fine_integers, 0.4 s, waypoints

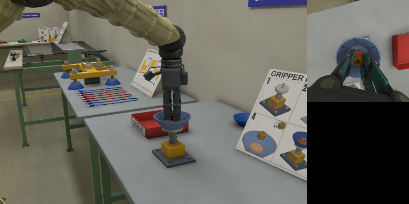R 782 -110 155, 1 1 -100, 28 96 1, 25. Camera 585 -1044 458, 14 95 -27, 99 -15 -3
78177,-10957,15473,4507,31022,146,2482

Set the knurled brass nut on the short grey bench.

79061,-12757,20396,4918,30965,147,2018
